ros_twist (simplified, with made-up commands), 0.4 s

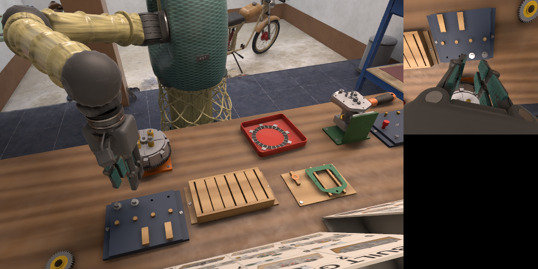R 869 -373 111, 0 1 -100, -44 -90 0, 28. Base. Camera 1266 -307 529, -73 19 -65, 29 96 -4

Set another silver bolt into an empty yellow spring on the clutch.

twist: {linear: {x: 0.011, y: -0.008, z: -0.109}, angular: {x: -0.01, y: 0.00, z: 0.44}}
gripper: {position: 0.028}
cmd_vel: {linear: {x: 0.000, y: 0.000}, angular: {z: 0.000}}
